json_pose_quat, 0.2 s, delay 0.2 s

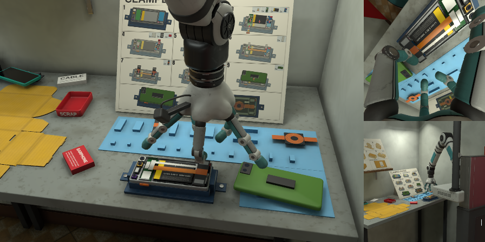R 564 -94 62, 0 -1 -100, 99 14 0, 50, tips 0 -33 134, 113 -37 129, 19 27 134, -19 27 134, -111 -36 131. Base. Camera 81 -281 485, 74 37 -57, 42 -91 -4
{"arm": {"position": [0.564, -0.094, 0.062], "rotation": [0.001, 0.655, 0.756, -0.004], "gripper": 0.050, "thumb": [0.000, -0.033, 0.134], "index": [0.113, -0.037, 0.129], "middle": [0.019, 0.027, 0.134], "ring": [-0.019, 0.027, 0.134], "little": [-0.111, -0.036, 0.131]}, "base": [0.000, 0.000, 0.000]}

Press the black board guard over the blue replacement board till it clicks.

{"arm": {"position": [0.571, -0.094, 0.063], "rotation": [0.001, 0.655, 0.756, 0.000], "thumb": [0.000, -0.033, 0.135], "ring": [-0.020, 0.027, 0.134], "little": [-0.114, -0.037, 0.128]}}
